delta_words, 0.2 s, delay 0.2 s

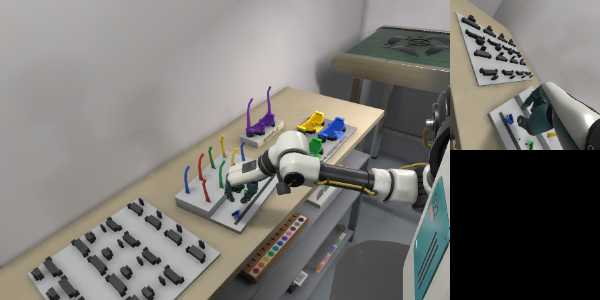R -16 607 643, -18 97 16, -98 -19 9, 5, tips 15 32 124, 15 62 125, 6 43 74, -10 40 66, -21 39 59. Base. Camera 697, -5 56 82, 100 9 0

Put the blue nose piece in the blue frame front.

R right 4 down 28 away 2 tipaway 0 open 1t500500500i500500500m500500500l500500500 B500500500
